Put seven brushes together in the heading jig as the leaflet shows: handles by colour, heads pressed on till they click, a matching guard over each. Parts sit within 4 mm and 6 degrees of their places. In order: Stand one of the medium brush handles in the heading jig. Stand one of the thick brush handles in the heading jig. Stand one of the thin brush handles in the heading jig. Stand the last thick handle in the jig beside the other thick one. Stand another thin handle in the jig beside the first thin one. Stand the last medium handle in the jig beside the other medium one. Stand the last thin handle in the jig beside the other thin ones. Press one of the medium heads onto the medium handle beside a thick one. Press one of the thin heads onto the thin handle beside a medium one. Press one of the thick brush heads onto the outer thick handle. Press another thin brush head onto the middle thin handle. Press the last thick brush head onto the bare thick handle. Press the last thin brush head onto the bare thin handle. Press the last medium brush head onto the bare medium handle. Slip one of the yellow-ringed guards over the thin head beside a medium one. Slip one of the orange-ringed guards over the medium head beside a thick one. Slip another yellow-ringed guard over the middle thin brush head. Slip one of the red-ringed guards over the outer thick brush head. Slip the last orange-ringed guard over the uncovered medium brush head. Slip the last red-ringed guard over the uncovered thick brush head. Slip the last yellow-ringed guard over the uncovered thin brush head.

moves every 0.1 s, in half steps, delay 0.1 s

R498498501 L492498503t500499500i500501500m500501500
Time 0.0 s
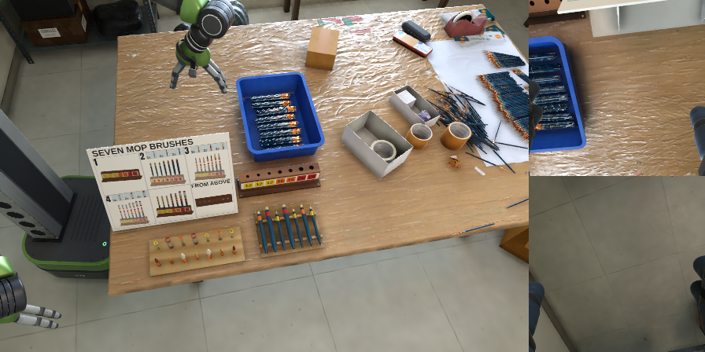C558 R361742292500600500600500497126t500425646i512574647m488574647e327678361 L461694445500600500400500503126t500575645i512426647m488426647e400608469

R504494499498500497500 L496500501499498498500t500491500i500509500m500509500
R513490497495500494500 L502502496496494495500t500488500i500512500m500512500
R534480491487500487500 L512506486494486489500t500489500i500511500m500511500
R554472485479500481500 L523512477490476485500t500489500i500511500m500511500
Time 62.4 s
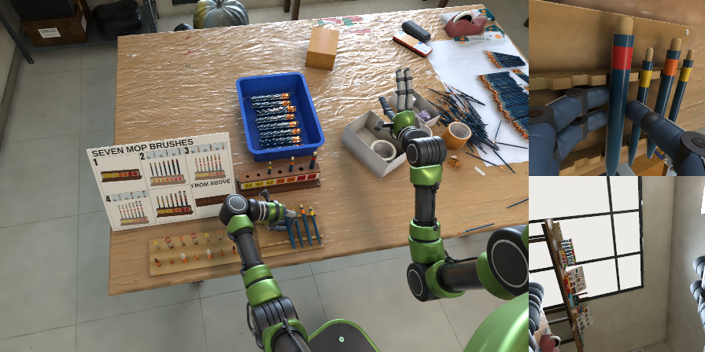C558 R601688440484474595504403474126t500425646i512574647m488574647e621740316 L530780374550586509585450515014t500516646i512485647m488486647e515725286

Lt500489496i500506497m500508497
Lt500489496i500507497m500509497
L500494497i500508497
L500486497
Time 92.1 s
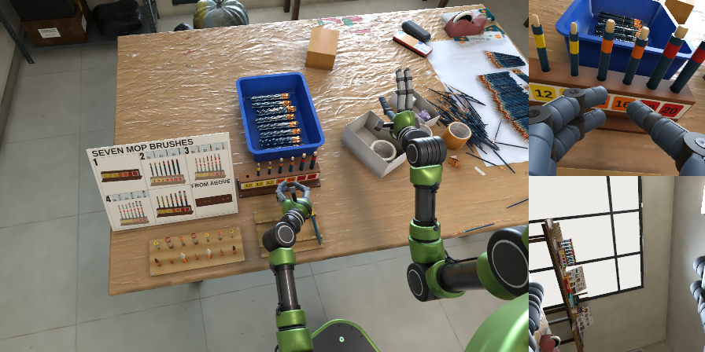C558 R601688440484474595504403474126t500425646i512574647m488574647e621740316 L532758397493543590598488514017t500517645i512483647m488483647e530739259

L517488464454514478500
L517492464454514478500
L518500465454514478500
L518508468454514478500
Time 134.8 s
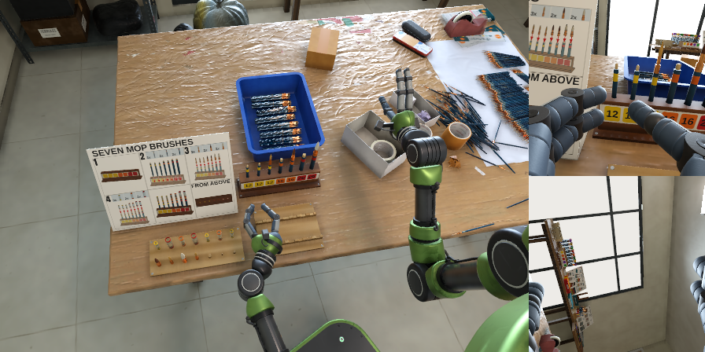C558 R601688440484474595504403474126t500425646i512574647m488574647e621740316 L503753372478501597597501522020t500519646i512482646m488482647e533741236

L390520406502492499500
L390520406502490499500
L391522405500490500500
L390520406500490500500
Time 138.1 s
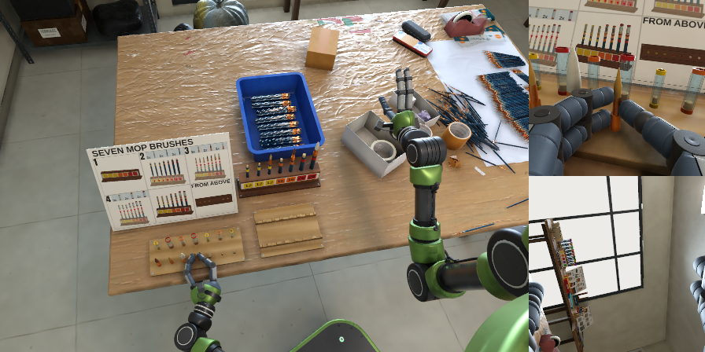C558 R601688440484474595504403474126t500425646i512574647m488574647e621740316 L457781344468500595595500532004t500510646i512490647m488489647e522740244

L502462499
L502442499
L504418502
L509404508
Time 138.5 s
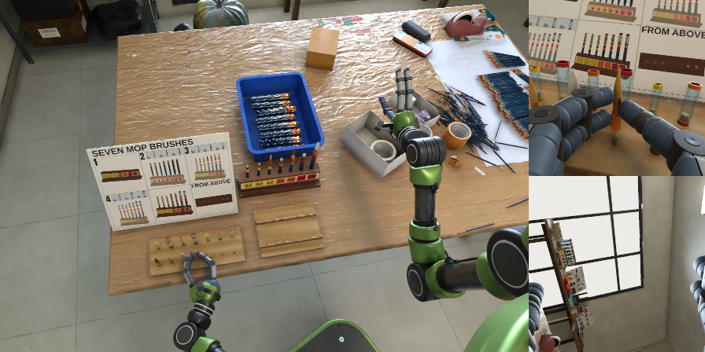C558 R601688440484474595504403474126t500425646i512574647m488574647e621740316 L457775344468500595595500532004t500510645i512490647m488489647e524741242

L526404526
L543414548502502499500
L564432571
L579446590503504500500
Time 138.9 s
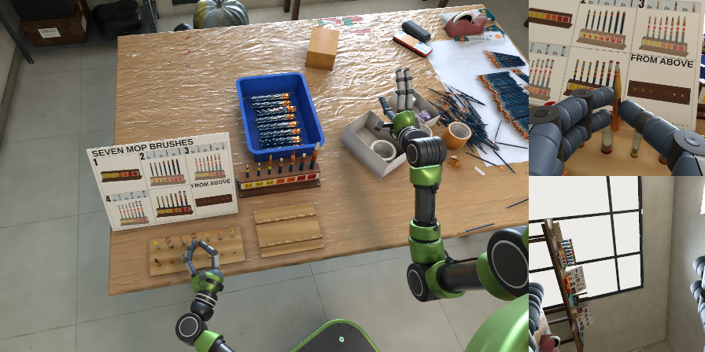C558 R601688440484474595504403474126t500425646i512574647m488574647e621740316 L461761349468501595595500532004t500510645i512490647m488489647e529741240

L590458600
L593460605501504502500
L595462606500504500500
L595460606500504500500
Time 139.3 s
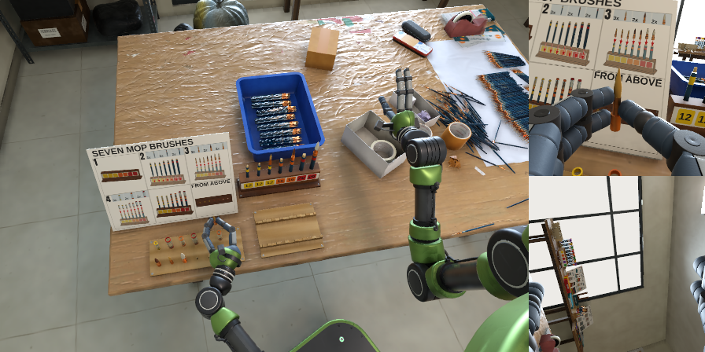C558 R601688440484474595504403474126t500425646i512574647m488574647e621740316 L475754365470500595595500530004t500510645i512490647m488489647e530741240

L595460606500506500500
L595460606
L596462608500506500500
L593462607
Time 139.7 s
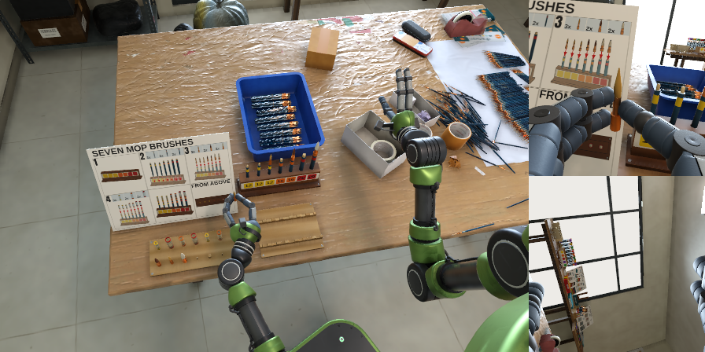C558 R601688440484474595504403474126t500425646i512574647m488574647e621740316 L490748383472500596596500528004t500510645i512490647m488489647e528741246

L585466607500504500500
L574472602500504500500
L554484597
L537494588
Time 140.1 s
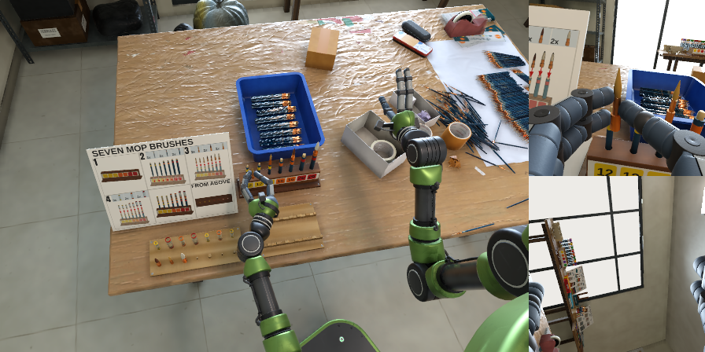C558 R601688440484474595504403474126t500425646i512574647m488574647e621740316 L503743400473500596596500527004t500510645i512490647m488489647e526739257

L520500571
L510502551
L504500528t500494498m500508497
hold
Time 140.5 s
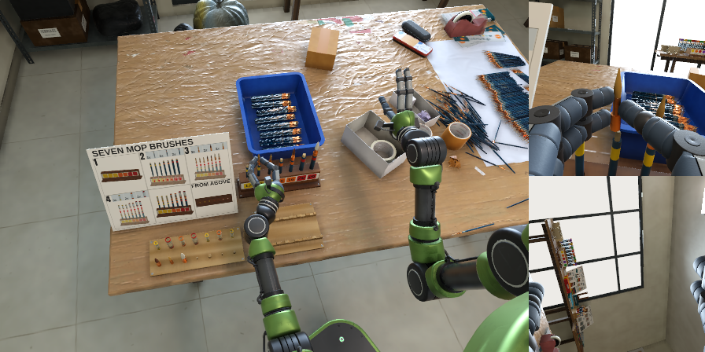C558 R601688440484474595504403474126t500425646i512574647m488574647e621740316 L506743412474500597597500526004t500510645i512490647m488489647e525735269

hold
hold
hold
L500500500498500501500
L500504500498500504500
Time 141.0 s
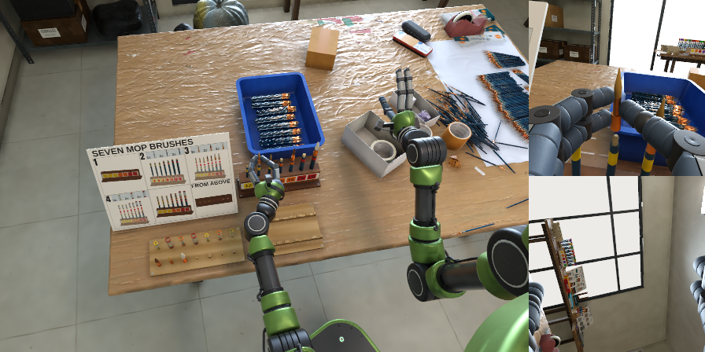C558 R601688440484474595504403474126t500425646i512574647m488574647e621740316 L506743413474500597597500526004t500510646i512490646m488489647e524735270

L501508502497500505500
L504512502497500505500
L504512502497500505500
L503512500
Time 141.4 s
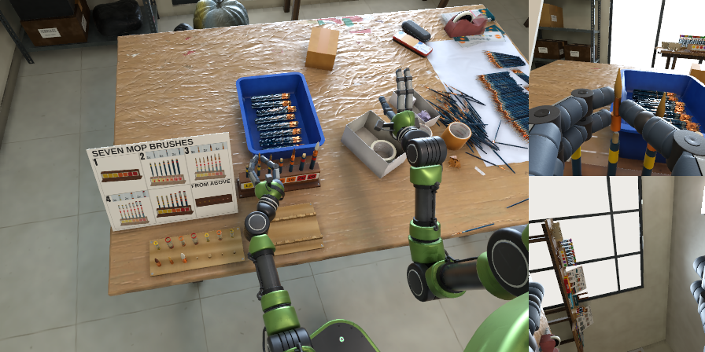C558 R601688440484474595504403474126t500425646i512574647m488574647e621740316 L507745413474501597597503526004t500510646i512490646m488489647e524734271

L502510499
hold
L500504497
hold
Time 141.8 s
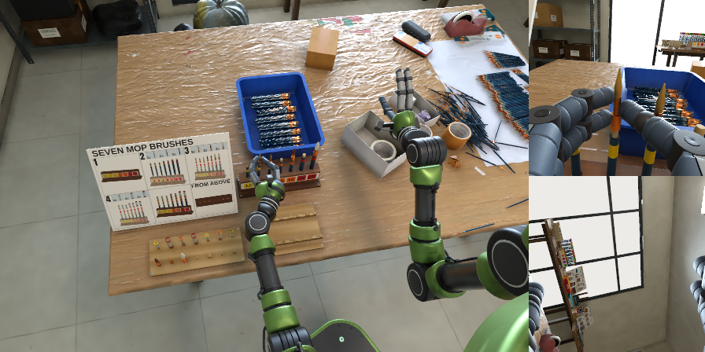C558 R601688440484474595504403474126t500425646i512574647m488574647e621740316 L507746414474502597597504526004t500510646i512490646m488489647e524734271

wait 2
L499502498t500492497i500506497m500509496
L499504498t500486494i500511496m500514494
L498510497t500482491i500514494m500517492
L499514496m500517492
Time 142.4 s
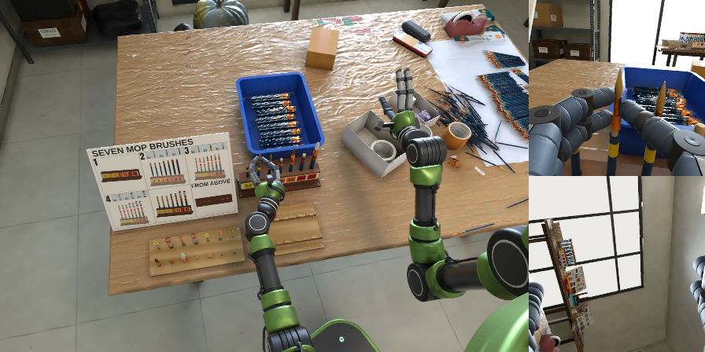C558 R601688440484474595504403474126t500425646i512574647m488574647e621740316 L507747414474502597597504526003t500510646i512491646m488490647e524734272

L499518496t500482491m500518492
L499520496
L499520496m500518491
L499522496
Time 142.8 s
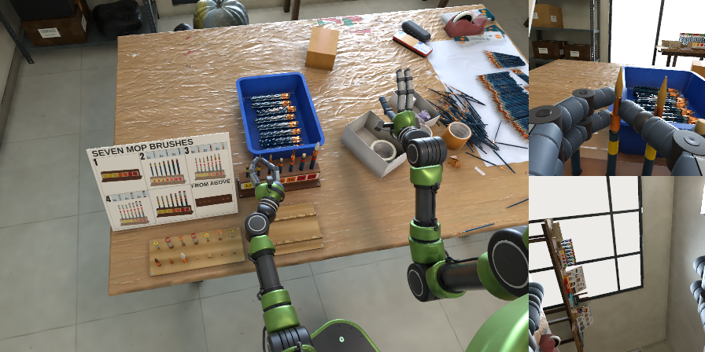C558 R601688440484474595504403474126t500425646i512574647m488574647e621740316 L507748414474501597597504526002t500509645i512491646m488489647e524734272

L498520497497500500500
hold
hold
hold
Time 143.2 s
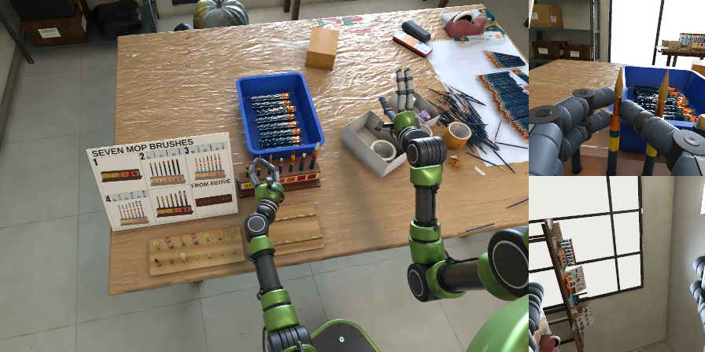C558 R601688440484474595504403474126t500425646i512574647m488574647e621740316 L507749414474501597597505526002t500509645i512491646m488490647e524734272

L500510497t500491496i500507497m500509496
L500508497t500499500i500501500m500501500
L500504497t500502500i500499500m500499500
L499502496t500503500i500497500m500498500
L500496497t500503499i500497499m500497499
L501492494t500507499i500493499m500493499
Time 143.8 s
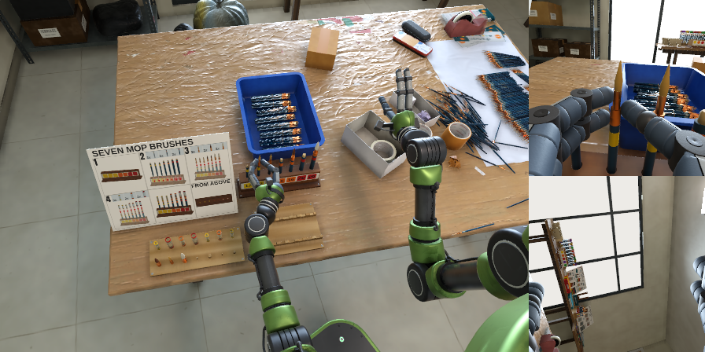C558 R601688440484474595504403474126t500425646i512574647m488574647e621740316 L507750414474502597597505526008t500512646i512489647m488487647e524734272

L502494486i500493500
L503496475t500505500i500496501m500497500
L500498454
L492500435
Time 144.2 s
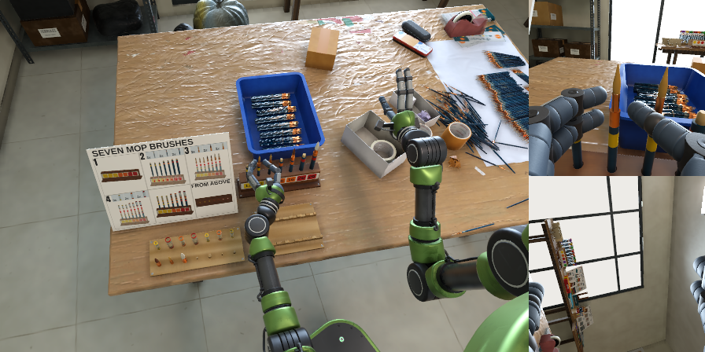C558 R601688440484474595504403474126t500425646i512574647m488574647e621740316 L507749412474502597597505526020t500519645i512482646m488482646e525735270

L470504414
L448508399502498499500
L427512389
L415516383503496498500
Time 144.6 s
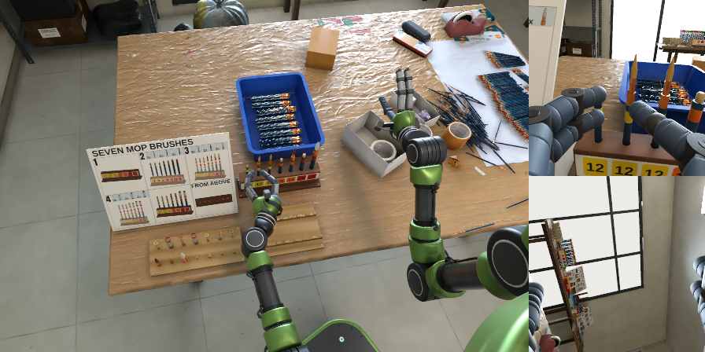C558 R601688440484474595504403474126t500425646i512574647m488574647e621740316 L504750401474502597597505526020t500519645i512482647m488482647e526738260

L410518383
L407518383503496498500
L405518384
L405518384502496499500
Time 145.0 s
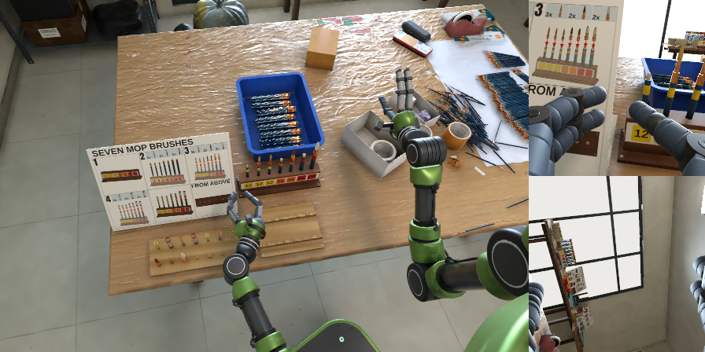C558 R601688440484474595504403474126t500425646i512574647m488574647e621740316 L490753382473502596596503527020t500519645i512482647m488482647e527740247

L405518384503494500500
L405518384
L407518383503496498500
L405516384503496498500
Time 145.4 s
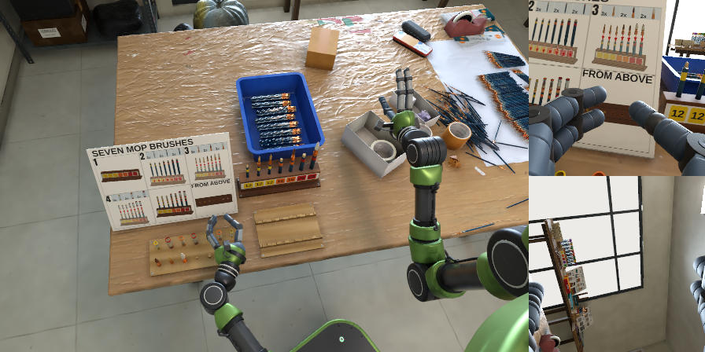C558 R601688440484474595504403474126t500425646i512574647m488574647e621740316 L475756364471501596596502529020t500519645i512482647m488482647e530741240

L406518385
L408522387502496499500
L416532401502496499500
L430548418
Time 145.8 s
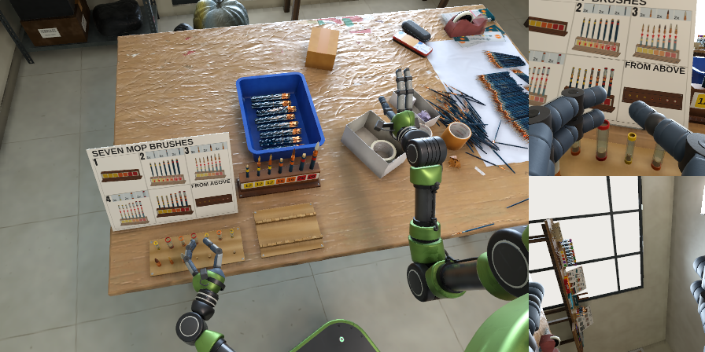C558 R601688440484474595504403474126t500425646i512574647m488574647e621740316 L460759345470500595595501530020t500519645i512482647m488482647e530741239

L452570449
L469588476
L481588502500498500500
L487578518
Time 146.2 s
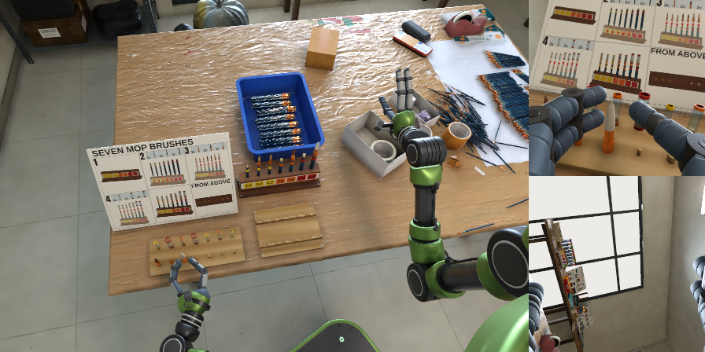C558 R601688440484474595504403474126t500425646i512574647m488574647e621740316 L451768335469499595595500531020t500519645i512482647m488482647e525741241

L488556530
L489536537
L491522533
L493512526
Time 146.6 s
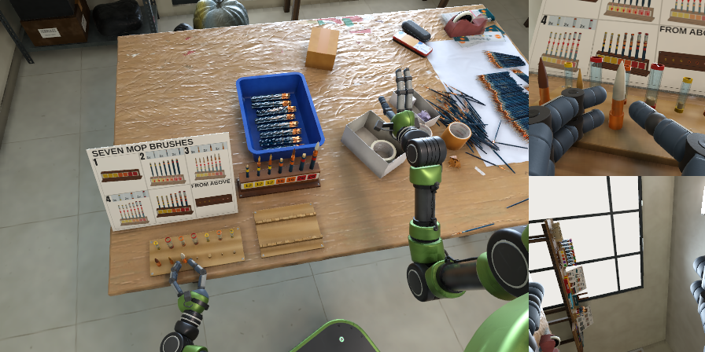C558 R601688440484474595504403474126t500425646i512574647m488574647e621740316 L449778338468499595595500532020t500519645i512482647m488482647e518740245

L497506515
hold
hold
hold
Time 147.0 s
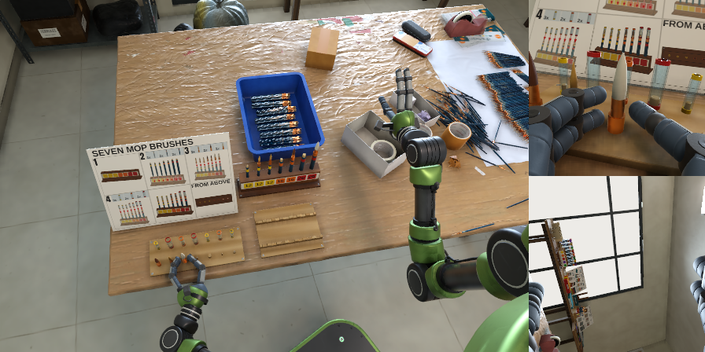C558 R601688440484474595504403474126t500425646i512574647m488574647e621740316 L448781342468499595595500532020t500519645i512482647m488482647e515739247

Lt500497500i500505500m500504500
Lt500496500m500505500
Lt500496500i500506500m500505500
Lt500496500i500506500m500505500
Lt500496500i500506500m500505500
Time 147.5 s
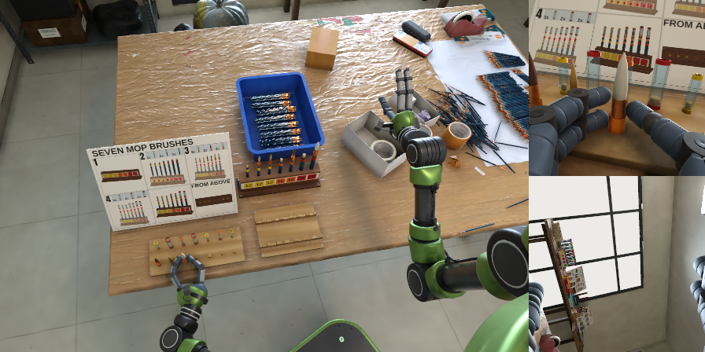C558 R601688440484474595504403474126t500425646i512574647m488574647e621740316 L448781343468500595595500532013t500516645i512487647m488486647e515739247

Lt500501500i500503500m500501500
Lt500497498i500503498m500503498
Lt500494497i500505497m500505497
Lt500490497i500506497m500507497
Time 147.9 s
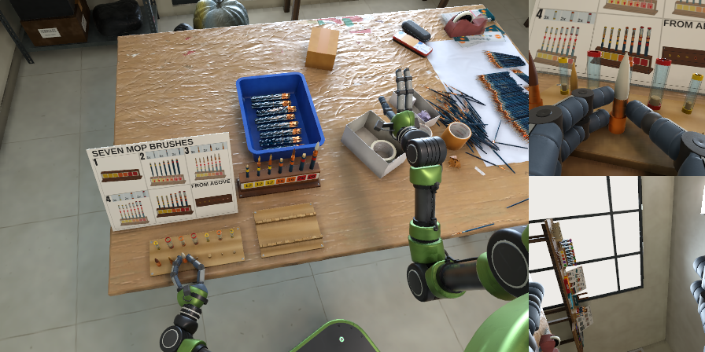C558 R601688440484474595504403474126t500425646i512574647m488574647e621740316 L448781342468500595595500532011t500516645i512490647m488487647e515739247

L500492497t500492497
L500484497
L500464497
L502446499
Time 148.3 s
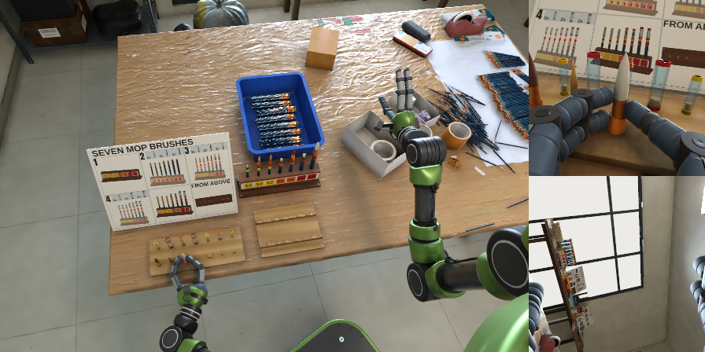C558 R601688440484474595504403474126t500425646i512574647m488574647e621740316 L448780342468500595595500532009t500514645i512490647m488488646e515739247

L503422500
L511408504
L528406516
L549418530
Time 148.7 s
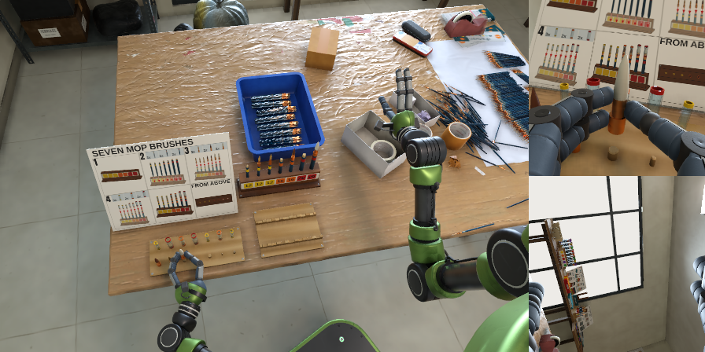C558 R601688440484474595504403474126t500425646i512574647m488574647e621740316 L448770343468500595595500532009t500514645i512490647m488488646e520740244

L575436550502502499500
L595452562
L610462571
L615466574501502502500
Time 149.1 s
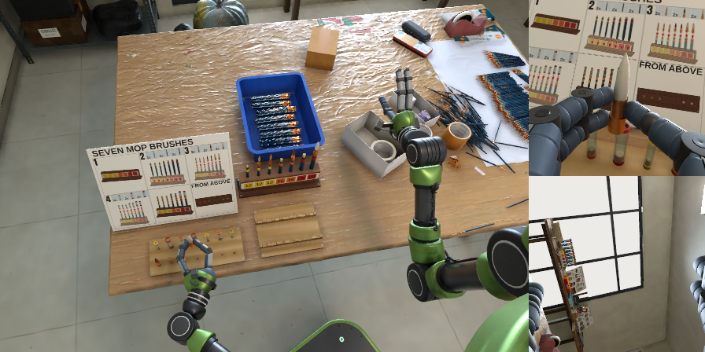C558 R601688440484474595504403474126t500425646i512574647m488574647e621740316 L457759349468500595595500532009t500514645i512490647m488488646e527741241

L618468575501504502500
L618468575
L618468575
L617468576500504500500
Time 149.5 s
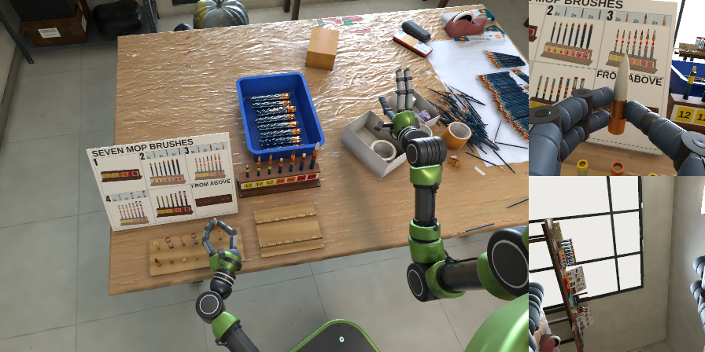C558 R601688440484474595504403474126t500425646i512574647m488574647e621740316 L476754362469500595595500531009t500514645i512490647m488488646e532741238

L618470575
L617470576500504500500
L618468575
L617468576502504499500
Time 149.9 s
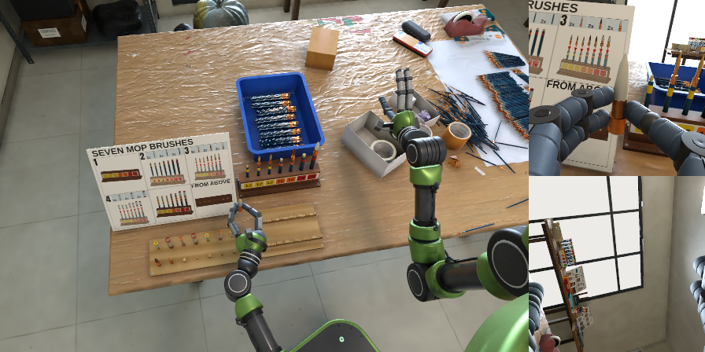C558 R601688440484474595504403474126t500425646i512574647m488574647e621740316 L494749375470500595595500530009t500514645i512490647m488488646e532741239

L617468576
L617468576500504500500
L618468575500504500500
L617468573
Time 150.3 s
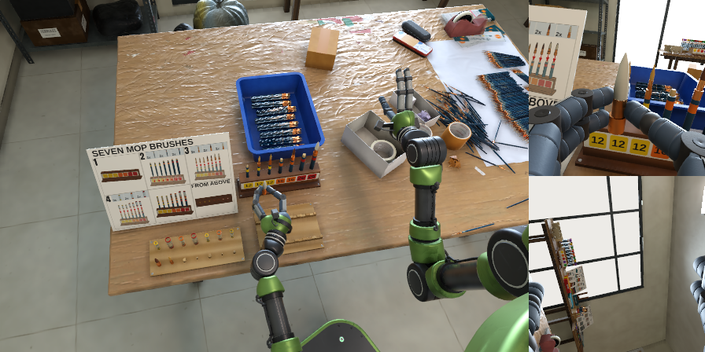C558 R601688440484474595504403474126t500425646i512574647m488574647e621740316 L512744387471500596596500529009t500514645i512490647m488488646e531741245

L617468573500504500500
L614468576
L602474577500504500500
L586480580
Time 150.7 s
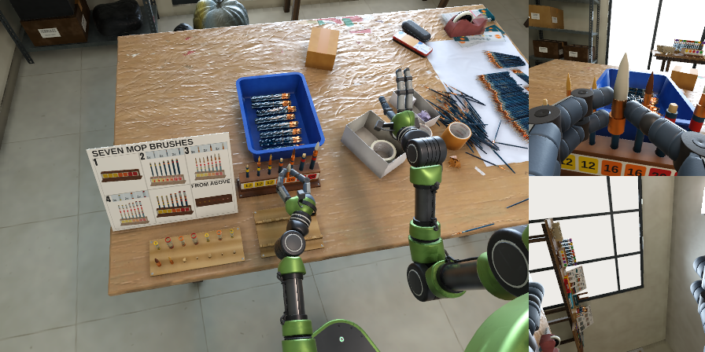C558 R601688440484474595504403474126t500425646i512574647m488574647e621740316 L531739400473500596596500527009t500514645i512490647m488488646e532739255

L562488578
L541496577
L521500562
L509502547
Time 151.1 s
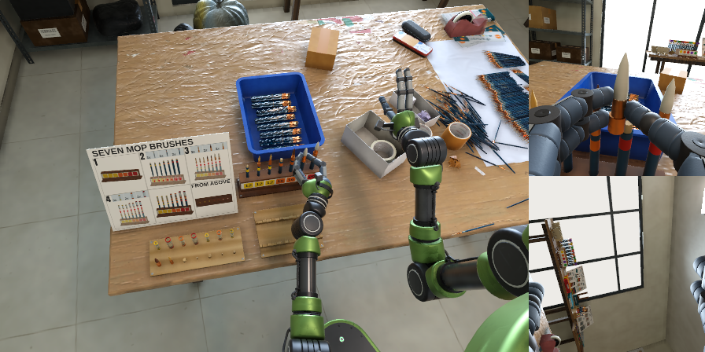C558 R601688440484474595504403474126t500425646i512574647m488574647e621740316 L542737413474500596596500526009t500514645i512490647m488488646e535736268

hold
L500500510
hold
hold
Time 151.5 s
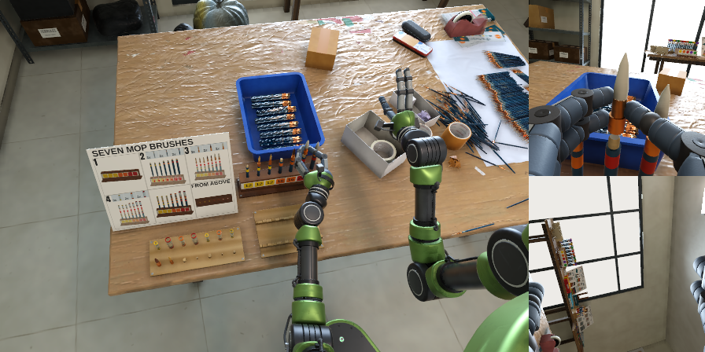C558 R601688440484474595504403474126t500425646i512574647m488574647e621740316 L544738419474500597597500526009t500514645i512490647m488488646e535733274

hold
L499500498
L499504498
L499508498499500498500
L498512497
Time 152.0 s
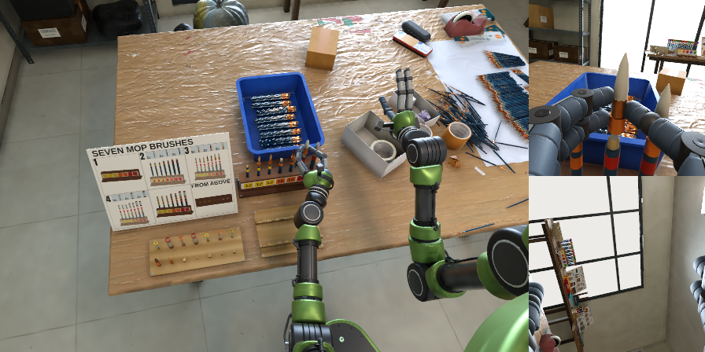C558 R601688440484474595504403474126t500425646i512574647m488574647e621740316 L544738420474500597597500526009t500514645i512490647m488488646e535733275

L498512497499500496500
L499512498
L499510498
L499506498
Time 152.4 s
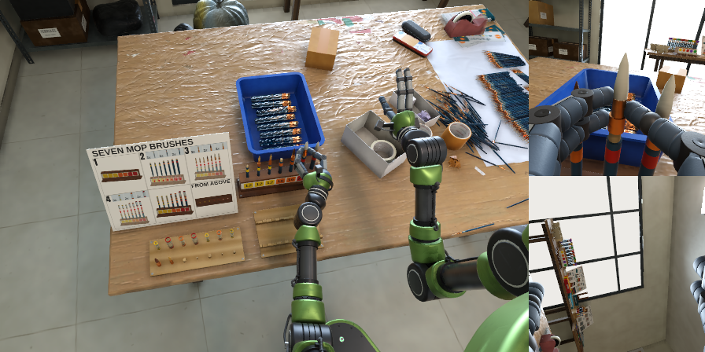C558 R601688440484474595504403474126t500425646i512574647m488574647e621740316 L543741420474501597597498526009t500514645i512490647m488488646e535733275

hold
hold
hold
Lt500494498i500507497m500507497
hold
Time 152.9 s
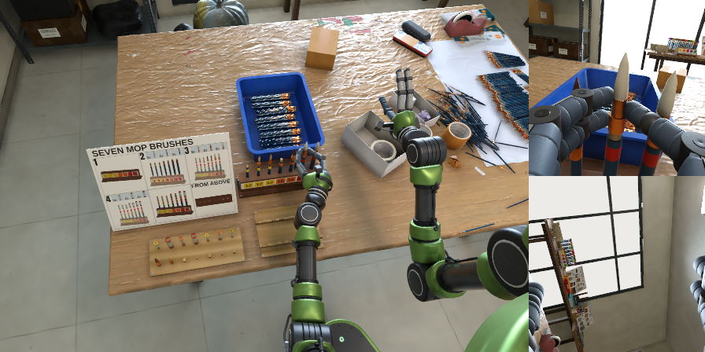C558 R601688440484474595504403474126t500425646i512574647m488574647e621740316 L543741420474501597597498526009t500514645i512490647m488488646e535733275

L500500497t500489496i500511496m500511496
L500502497t500484493i500514493m500515494
L500506497
L500512497t500483493
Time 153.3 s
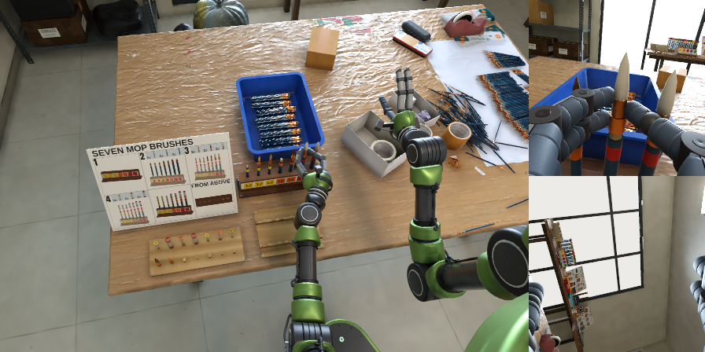C558 R601688440484474595504403474126t500425646i512574647m488574647e621740316 L543741420474501597597498526008t500514645i512491646m488488646e535733275

L500516497
L498520497
L498520497
L498522497
